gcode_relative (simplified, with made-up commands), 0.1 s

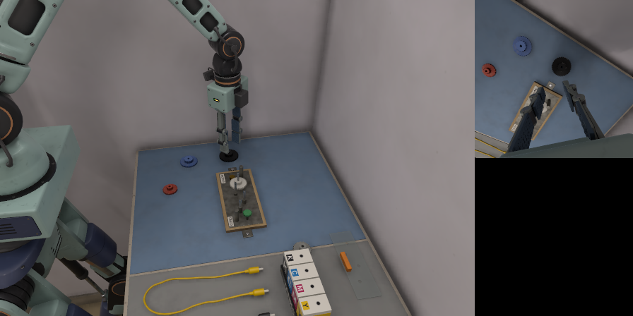R 474 217 915, 0 0 -100, 67 74 0, 42. Camera 411 -572 1515, 8 76 -64, 99 -12 -2

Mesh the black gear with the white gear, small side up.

G91 G1 X-0.6 Y6.6 Z-0.8 A-0.1 B0.0 C4.3 S42.1
